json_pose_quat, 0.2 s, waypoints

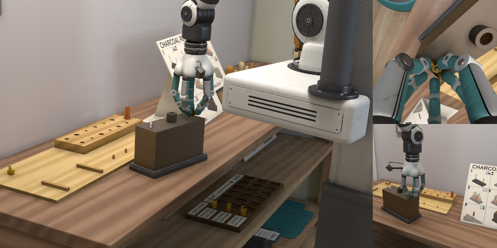R 459 -70 141, 0 0 -100, 99 -12 0, 24, tips 0 -20 147, 19 -7 147, 12 16 147, -12 16 147, -19 -6 147. Base. Camera -531 1188 580, 60 -75 -29, -77 -64 6
{"arm": {"position": [0.459, -0.070, 0.141], "rotation": [0.001, -0.748, -0.664, 0.003], "gripper": 0.024, "thumb": [0.000, -0.020, 0.147], "index": [0.019, -0.007, 0.147], "middle": [0.012, 0.016, 0.147], "ring": [-0.012, 0.016, 0.147], "little": [-0.019, -0.006, 0.147]}, "base": [0.000, 0.000, 0.000]}

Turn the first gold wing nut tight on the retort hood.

{"arm": {"position": [0.456, -0.070, 0.141], "rotation": [0.001, -0.880, -0.475, 0.003], "gripper": 0.023, "middle": [0.010, 0.016, 0.147], "ring": [-0.012, 0.015, 0.146]}}
